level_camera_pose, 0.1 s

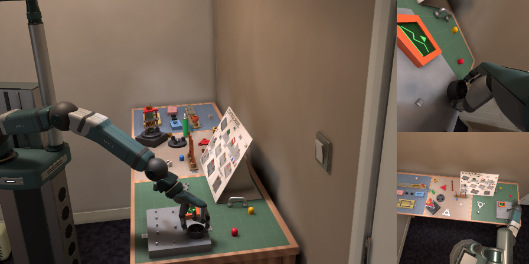R -40 814 1206, 4 93 -36, 99 0 10, 30, tips 15 16 124, 16 78 125, 6 45 62. Base. Camera 867, -1 36 93, 100 4 0
R490703551504593464599500510030t500500500i500500500m500500500 B500500500

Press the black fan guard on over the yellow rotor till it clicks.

R490703552505593462599499511015t503529493i502472493
